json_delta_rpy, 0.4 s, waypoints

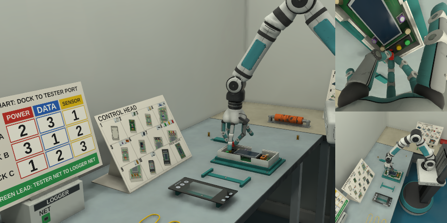R 522 -55 71, 3 -1 -100, 96 -27 3, 11, tips 0 -11 147, 106 -34 135, 9 12 147, -9 12 147, -109 -35 133. Base. Camera 243 1524 616, 33 -91 -25, -94 -34 -3

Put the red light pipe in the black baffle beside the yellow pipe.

{"arm": {"position": {"x": 0.7, "y": -2.0, "z": -0.8}, "rotation": {"roll": 0.1, "pitch": 0.0, "yaw": 0.0}, "grip": 0.00, "thumb": {"thumb_x": 0.0, "thumb_y": 3.1, "thumb_z": -1.6}, "index": {"index_x": -0.1, "index_y": 0.1, "index_z": 0.1}, "middle": {"middle_x": -2.0, "middle_y": -1.8, "middle_z": -1.4}, "ring": {"ring_x": 1.9, "ring_y": -3.0, "ring_z": -1.5}, "little": {"little_x": -0.3, "little_y": -0.2, "little_z": -0.2}}}
